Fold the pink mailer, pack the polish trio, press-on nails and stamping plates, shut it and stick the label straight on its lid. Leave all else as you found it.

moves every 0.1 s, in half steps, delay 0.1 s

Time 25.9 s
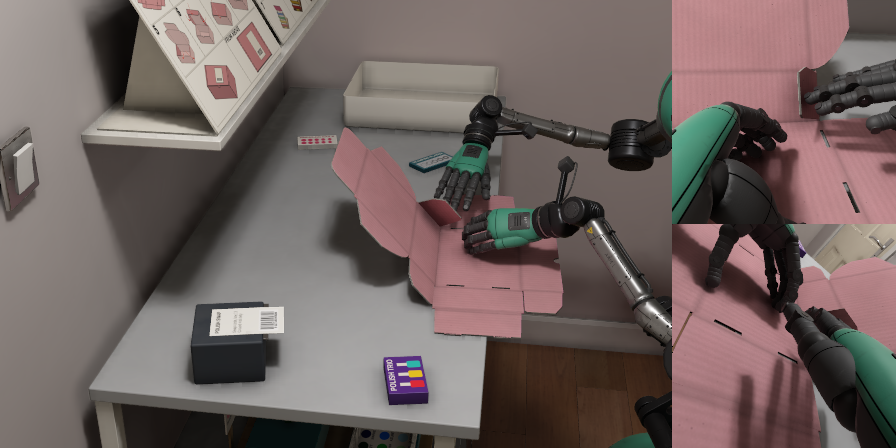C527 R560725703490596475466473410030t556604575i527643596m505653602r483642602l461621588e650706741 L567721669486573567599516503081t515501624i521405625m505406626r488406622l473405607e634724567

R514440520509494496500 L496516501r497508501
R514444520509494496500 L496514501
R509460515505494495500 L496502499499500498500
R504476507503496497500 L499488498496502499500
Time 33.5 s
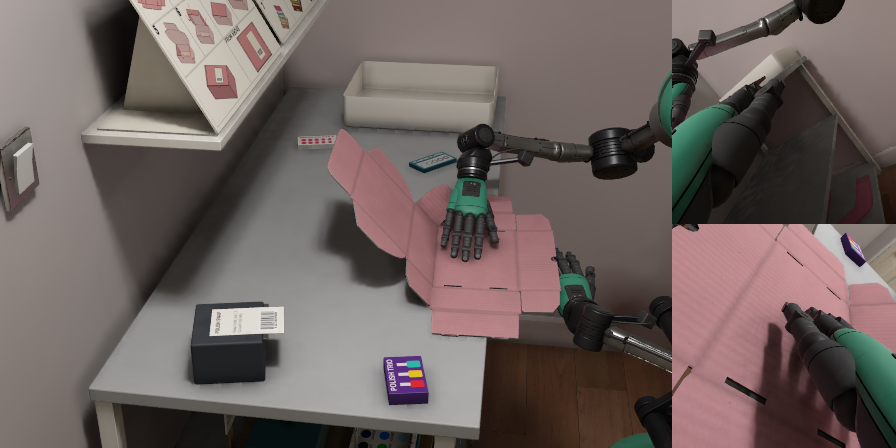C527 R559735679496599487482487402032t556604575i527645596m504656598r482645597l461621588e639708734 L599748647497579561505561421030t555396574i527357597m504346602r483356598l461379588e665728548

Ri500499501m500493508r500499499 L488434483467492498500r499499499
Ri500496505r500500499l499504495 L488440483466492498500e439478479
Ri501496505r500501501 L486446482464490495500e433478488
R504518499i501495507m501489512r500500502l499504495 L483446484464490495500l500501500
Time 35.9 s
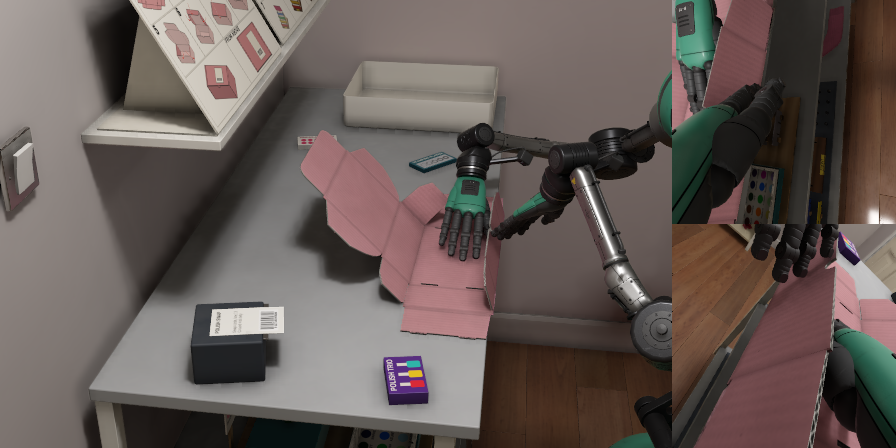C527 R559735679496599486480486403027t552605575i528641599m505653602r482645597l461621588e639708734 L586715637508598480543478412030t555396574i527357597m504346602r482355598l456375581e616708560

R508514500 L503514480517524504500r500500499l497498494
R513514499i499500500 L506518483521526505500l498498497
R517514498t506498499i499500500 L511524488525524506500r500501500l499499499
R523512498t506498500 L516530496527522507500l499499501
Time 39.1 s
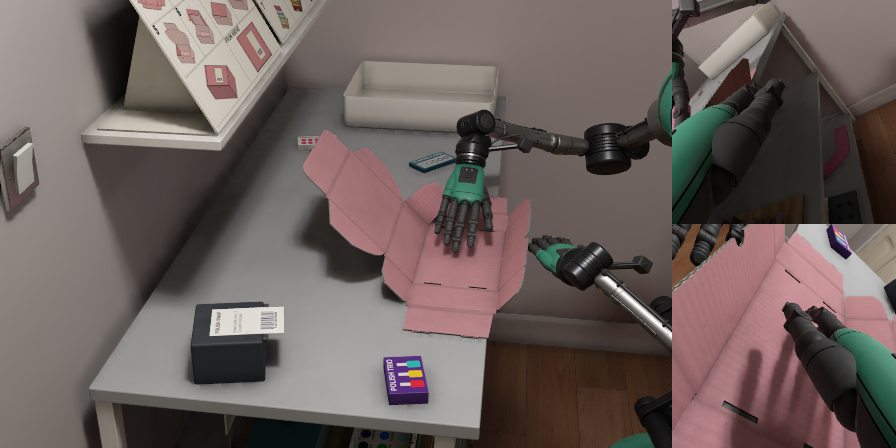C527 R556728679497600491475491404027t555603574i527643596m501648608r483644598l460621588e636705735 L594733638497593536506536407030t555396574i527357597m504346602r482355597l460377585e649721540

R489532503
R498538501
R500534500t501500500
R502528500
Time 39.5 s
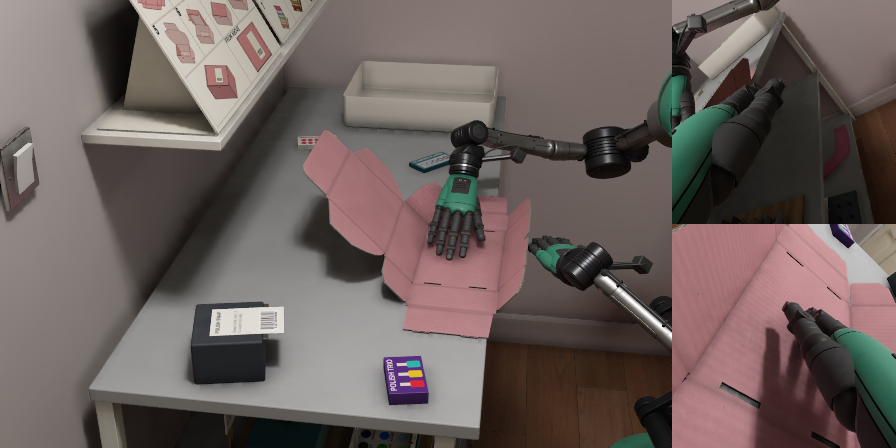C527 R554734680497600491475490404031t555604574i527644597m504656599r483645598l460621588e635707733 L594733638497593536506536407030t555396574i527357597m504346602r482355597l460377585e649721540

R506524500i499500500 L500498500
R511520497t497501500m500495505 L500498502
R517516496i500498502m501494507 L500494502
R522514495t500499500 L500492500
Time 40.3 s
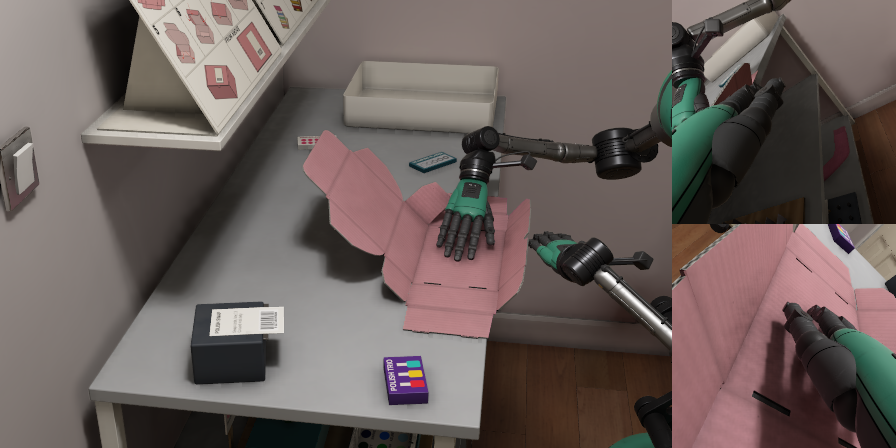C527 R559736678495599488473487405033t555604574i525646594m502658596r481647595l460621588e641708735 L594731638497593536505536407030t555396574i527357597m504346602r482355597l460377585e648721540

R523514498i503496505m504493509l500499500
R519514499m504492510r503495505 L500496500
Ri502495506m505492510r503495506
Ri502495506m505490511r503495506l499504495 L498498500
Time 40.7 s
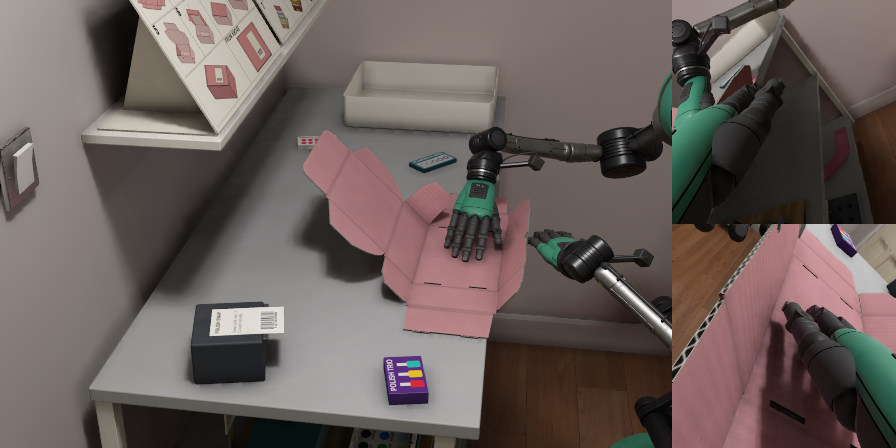C527 R562736678495599487473486405032t556604574i527645594m503657597r482646596l461618591e644708736 L594730638497593536505536407030t555396574i527357597m504346602r482355597l460377585e647721540

Ri502495507m505489512r503495506
Ri502494507m505489512
R508514502m505489512r503495506 L502500500
R508504502i501493507m504489512 L511502499l500500501
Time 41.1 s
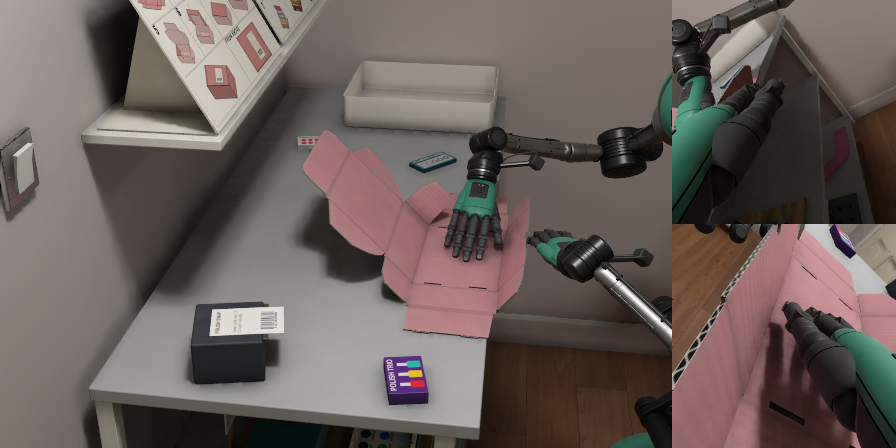C527 R562736678495599487473486405031t556604574i527644596m504656598r483645597l460620588e644708736 L594730638497593536505536407030t555396574i527357597m504346602r482356597l460377585e647721540

R506494500i501494506m504488513r502495505 L522508495
R506486491508494500500m503488512r501495505 L535512492
R505484479507492504500i501498502m502490510 L543514492
R503494462504490509500i500502498r499502497 L541512494l500500499
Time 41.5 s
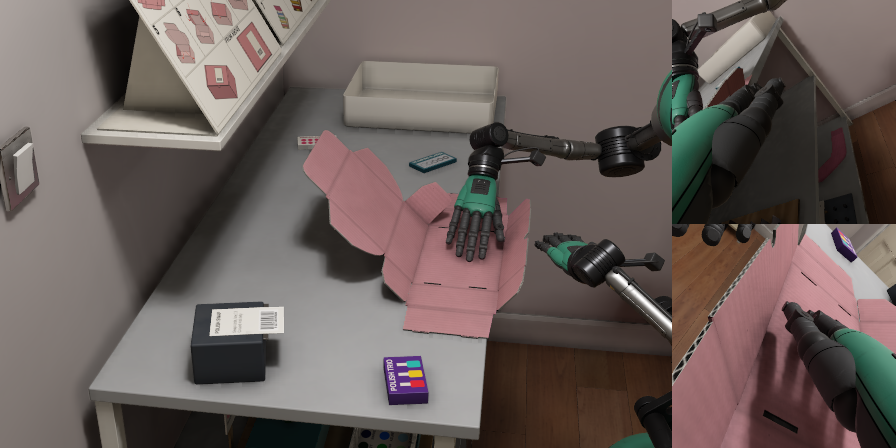C527 R563733677495599488475487404025t556604574i528639602m506649607r484640603l460621588e643708737 L600732637497593536505537407030t555396574i527357597m504346602r482355597l460377586e651721538

R502506451501490513500i499504496m501493506r498505495 L528508495l500500499
R506512452499490512500i499504496r498505495 L516506496
R510512461500492510500m500496503
R518512476m500499502 L500500500
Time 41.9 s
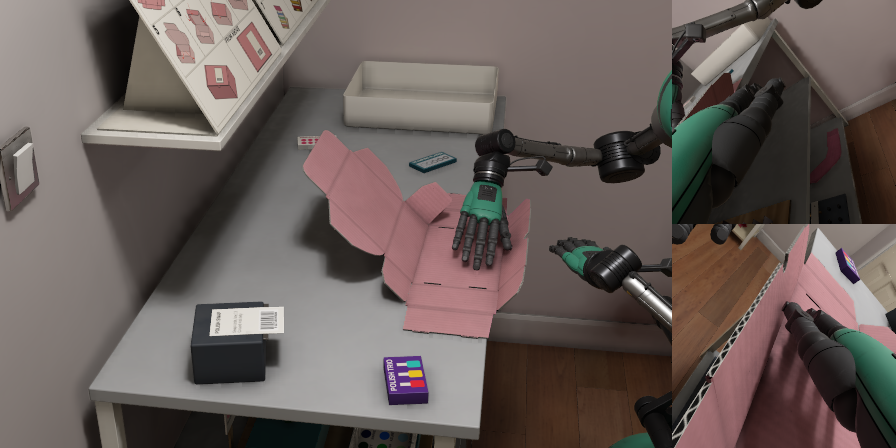C527 R563733667487598486482484403025t555604574i527643598m506645610r483645598l460621588e642710734 L605734636497593536505536407030t555396574i527357597m504346602r482356597l460377585e657720535

R526508486m501500500
R529506493m501500500
R523504498t501500501m501500500
R508498508505500497500m501501499
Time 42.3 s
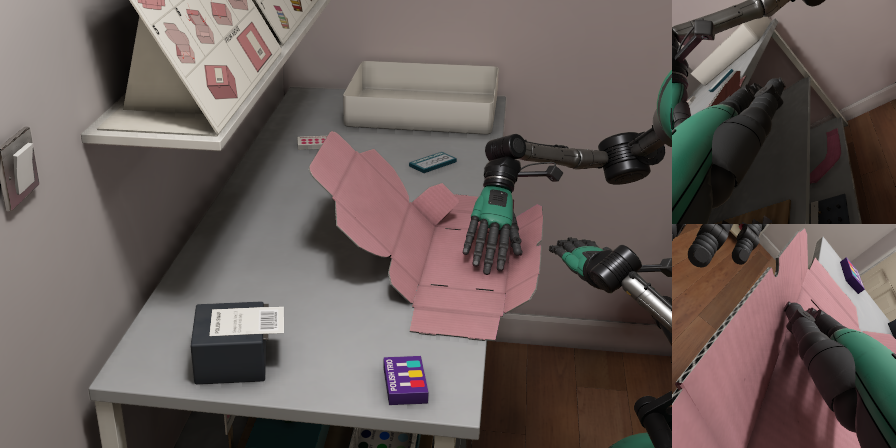C527 R568734664486598486483483403026t554605574i527643597m504648607r482645598l460621588e645711735 L605734636497593536505536407030t555396574i527357597m504346602r482355597l460377585e657720535

R493490521505502495500t502499501m501501499
R478480538507506489500
R469472550508508485500m500504496
R467472551508508485500m499504496
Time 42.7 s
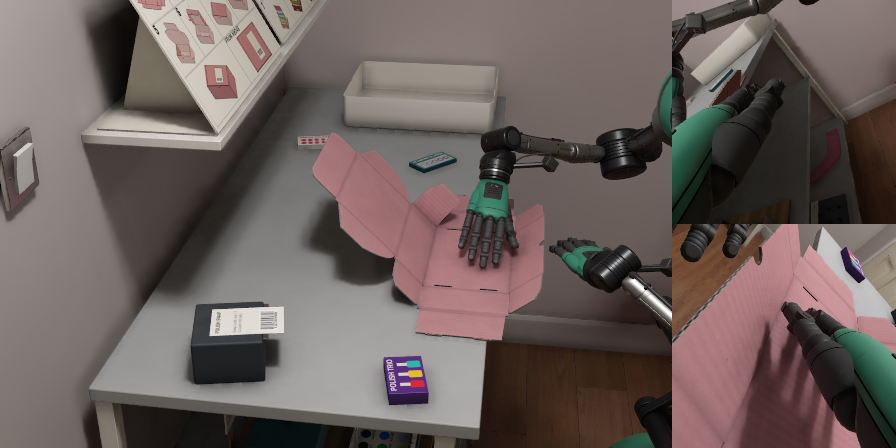C527 R565731671491599490479488403028t556604575i527643597m505650606r482645598l460621588e644709736 L605734636497593536505536407030t555396574i527357597m504346602r482355597l460377585e657720535

R471484544507508487500t501500500
R481506528506504493500
R491528512503502497500m500501499
R497540503
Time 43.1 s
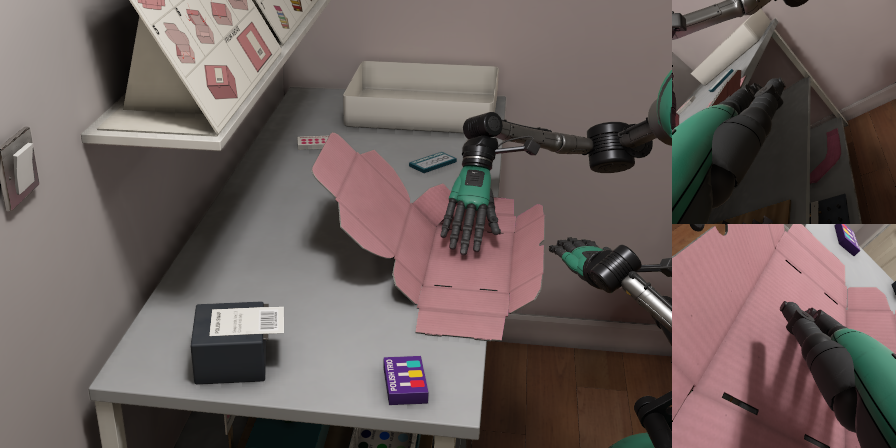C527 R560730679498600494475494403030t557603575i527643597m504654602r482645598l460621588e638705736 L605734636497593536505536407030t555396574i527357597m504346602r482355597l460377585e657720535

R500542500m500499500
R500538500t499501500i500500499m500496504r500501499
R502538500i499499500m499495505r500500499
R502532500i499497503m499496505r500499501
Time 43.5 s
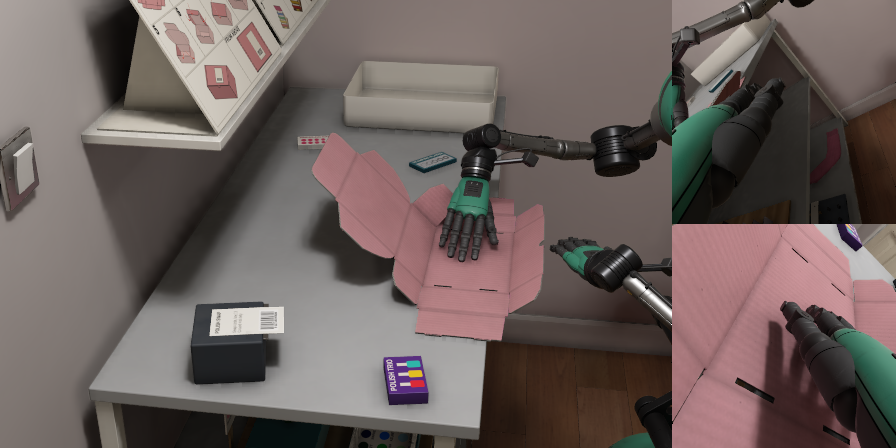C527 R560736679496600491474490404034t557603574i527646593m505659595r482648594l460621588e640707736 L606733636497593536505536407030t555396574i527357597m504346602r482355597l460377585e657720535

Rt498501500i499496506m499494507l500499500
Rt499500500i499494508m500493509r500496505
Rm499492511
Rm499491511r500495506l500503496
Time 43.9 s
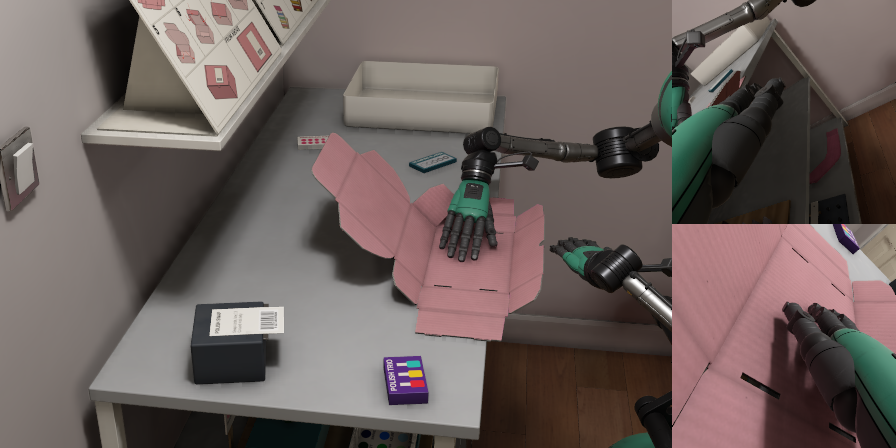C527 R560737679495599489474488404034t555604574i527648591m505660593r482649592l461619589e641708736 L606734636497593536505536407030t555396574i527357597m504346602r482355597l460377585e657720535

Rt501500500m499491512r500494506l499504495
Ri500494508m500490512r500494507l499504494 L496500499
Ri500493508m500489513l499503496 L494502499
Ri500492509m500489514r501492509
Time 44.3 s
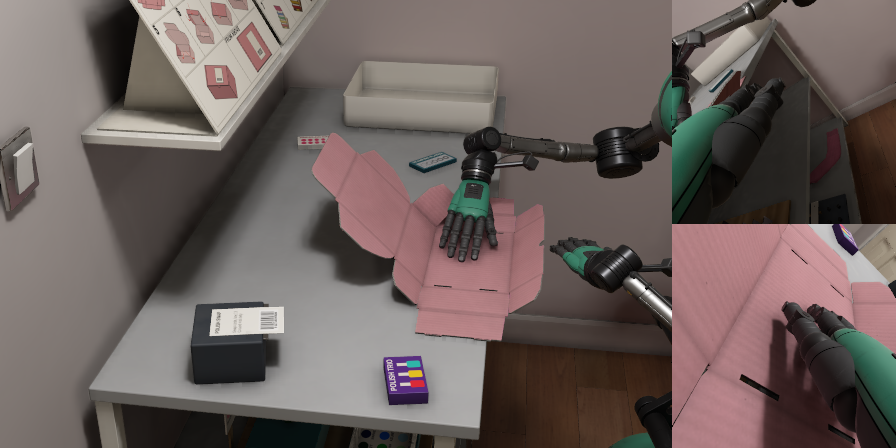C527 R560737679495599488475487404034t556604574i527647593m504659595r482647594l460621588e641708736 L605734636497593536505536407030t555396574i527357597m504346602r482355597l460377585e657720535

Rt501500500i500491510m500488514r501494507 L496500501
Rm499487515r501494507
Rm499484517r501494507
R501524502i499491510m499483517r501494507 L491500502
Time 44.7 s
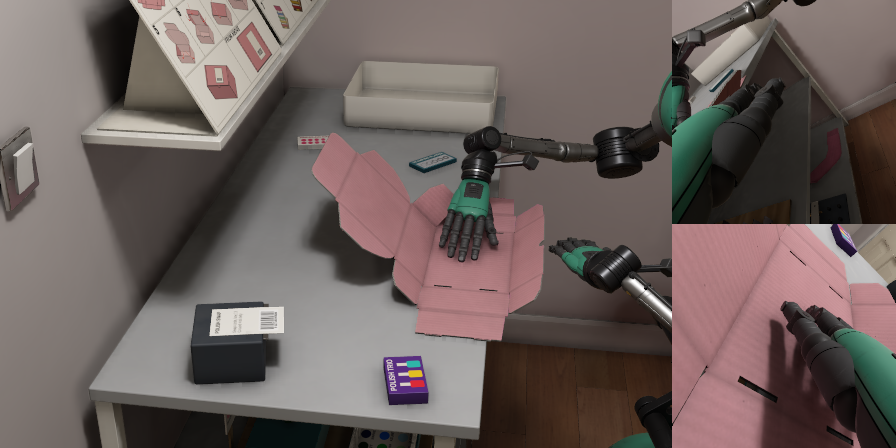C527 R560736678495599488475487404033t557604574i527645594m505657597r482646596l460621588e641708735 L605734636497593536505536407030t555396574i527357597m504346602r482355597l460377585e656720535

R499526504516496492500t499500500i499491510m499483518r501493508 L479500503
R497526505516494492500i499491510m499483517 L462496505
R496528507516492492500m499482517 L449492506500498500500
R494528507516492492500m500483517 L445486507496496499500
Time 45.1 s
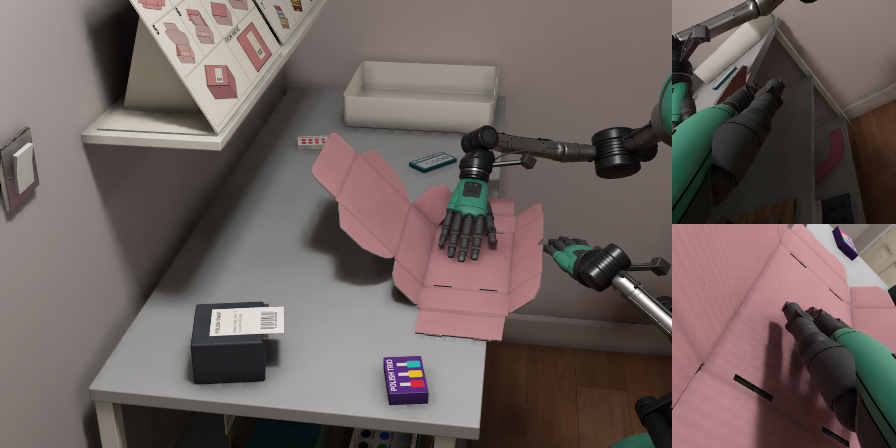C527 R559736678495599487478486404031t556604574i527644596m504656599r482645598l460621588e640708735 L600733637497593536505536407030t555396574i527357597m504346602r482356597l460377585e653721537

R494528507518492492500i499492508m500482517 L449480506492496498500
R496528507518494492500i499491508m500482517 L459474500484494498500
Ri499492508m500481518r500495505 L468470494474490498500l498500500
R500530506i499492508 L473466491468488496500
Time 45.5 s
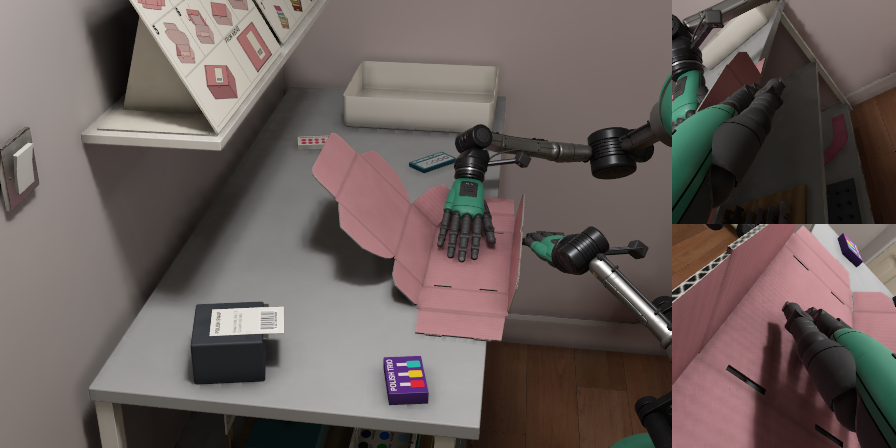C527 R558735678495599487483486402030t556604574i527643597m504655600r483644599l460621588e638708734 L591728637497596528509528404030t555396574i527357597m504346602r482356597l463378586e643720541

Rm500480518r500496504 L473464491467484494500l496499500
L475466494467482494500l495499499
Rr500497504 L474468498467478492500
Rm500479518r500497503 L475470502469476492500l495500499
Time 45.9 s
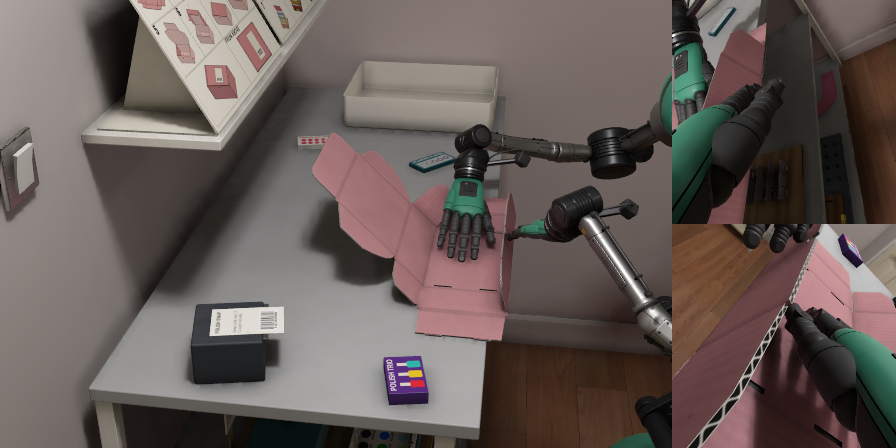C527 R558735678495599487483486402030t556604574i527643597m504655600r483643599l460621588e637708734 L587721634499600503520503402030t555396574i527357597m504346602r482356597l463378586e629714545

L474474504469476490500l494500499
Rm500479519 L478482507473478491500
Rm500479519r500498503 L482488508481480493500r500501501l495499499
Ri498493507m500478519r499498502 L486496505487486495500r497501502l499499499
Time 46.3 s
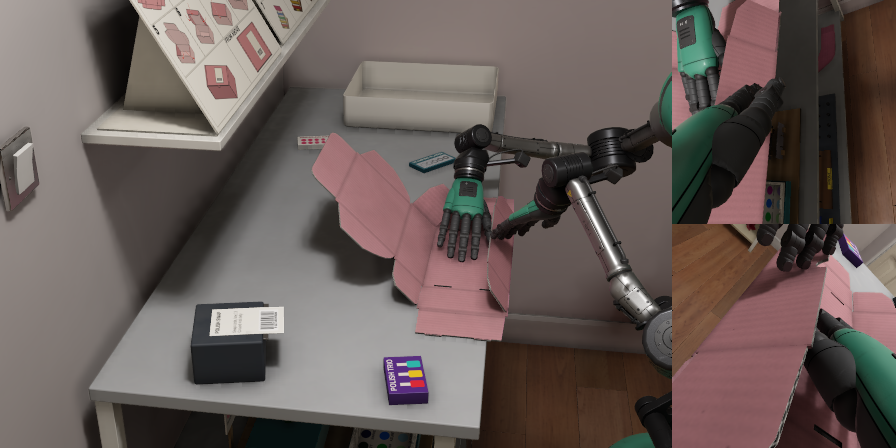C527 R557735678495599487483486402030t556604574i527643597m504655600r483644599l460621588e637708734 L583716635505598483534483408030t555396574i527357597m504346602r486356597l457377585e617707554

Lr496501502l502500500
Rm500477520r499498502 Lr496500501l503500500
Rr500498502 Lr495499499l503500500
R500530508518500492500m500477520 Lr494499499
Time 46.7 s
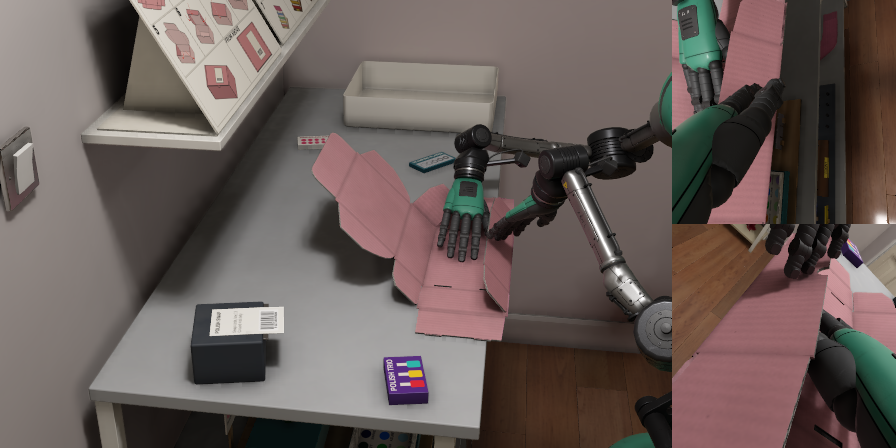C527 R558735678495599487483486402030t556604574i527643597m504655600r482644598l460621587e637708734 L582715635507598480537479410030t555396574i527357597m504346602r487356598l459377585e615706557

Lr494500500
Ri499494507m500476521 Lr493500500
R502530507r500499501 L503504495503500497500r492501501
L519504488511502497500r492502501
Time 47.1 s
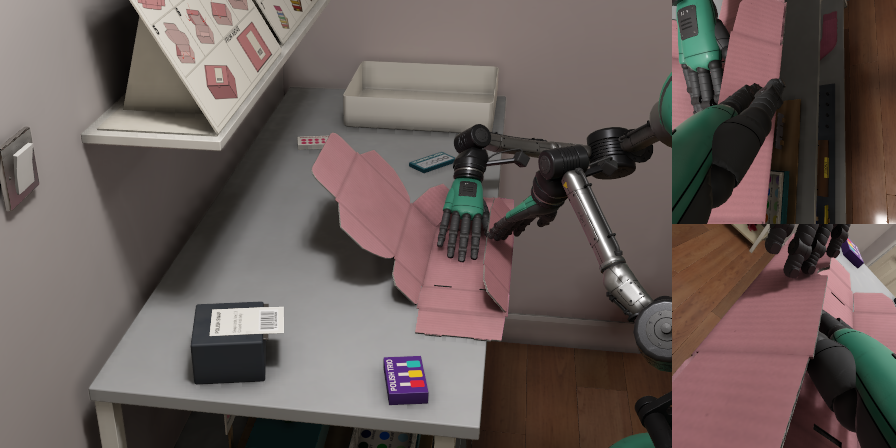C527 R557735678495599487483486402030t556604574i527643597m504655600r482644598l460621587e637708734 L583715635507598480537479410030t555396574i527357597m504346602r485355598l460377585e615706557

Ri499494506m500475521 L539508475519506497500r494503502
Ri499495506m500474522l501500500 L553514462526510494500r496502501
Rl501500500 L557522454530514489500r498499497e586540435
L550530448530518487500r503498498e594534437
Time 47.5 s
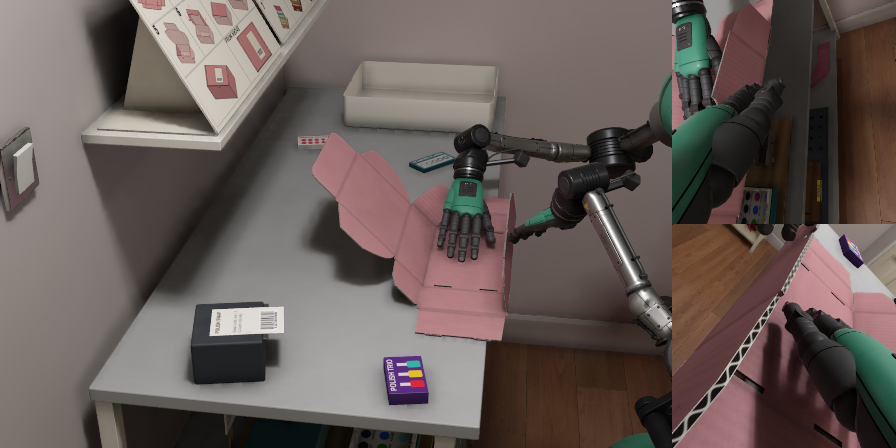C527 R557735679495599487483486402031t556604574i527644597m504655600r482644598l461621588e637708734 L592716629509600496531493405030t555396574i527357597m504346602r477357599l461377585e624711548

Ri499494506m500473522r500499501l499500500 L539536444529520484500r505498499
Ri499493507 L529536439527520484500
Ri499494506 L514534427525520483500
Ri499495505m501473522l500500499 L495530412521522481500
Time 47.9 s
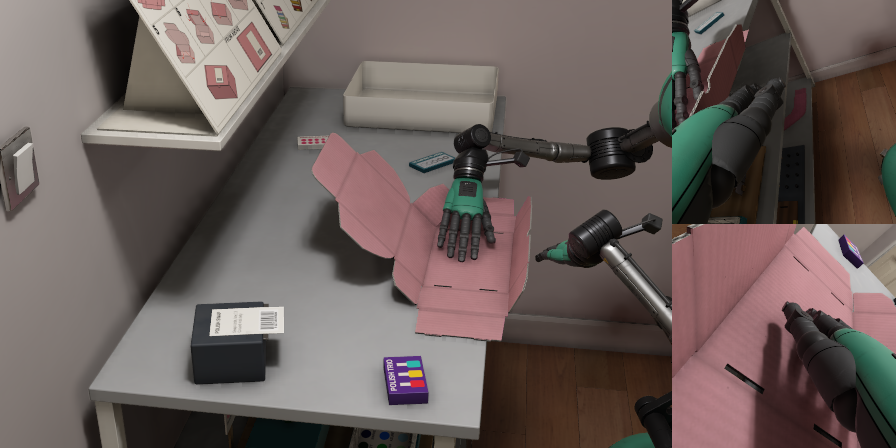C527 R557735678495599487483486402030t556604574i527643598m504654601r482644598l460620589e637708734 L600723617520597515517511402030t555396574i527357597m504346602r482355597l460377585e643716535

Ri499495505m501472522 L481528403517522480500
Ri499494505 L474528397517522480500
Rm501472523r500500501l500503496 L469524402517520482500
Ri499495505 L462520412512518484500
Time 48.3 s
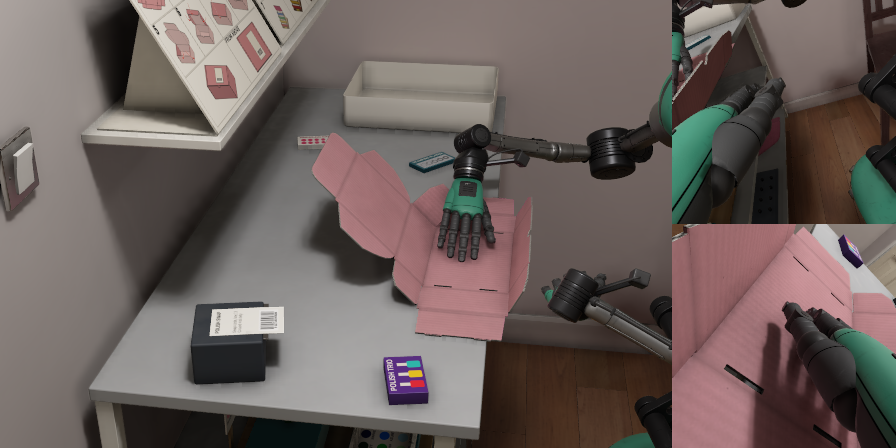C527 R557735678495599487483486402030t556604574i527643597m504654601r482644598l461618591e637708734 L597728596535590524504525403030t555396574i527357597m504346602r482355598l460377585e650713527

Ri499494506 L450514434506514491500
Ri499493506r500501499 L439506462501510496500e444482509
Ri499494506m500471523r500499500l499504495 L430498483498506500500e437474511
Ri499493506r500500499 L426494490497502503500e436474515
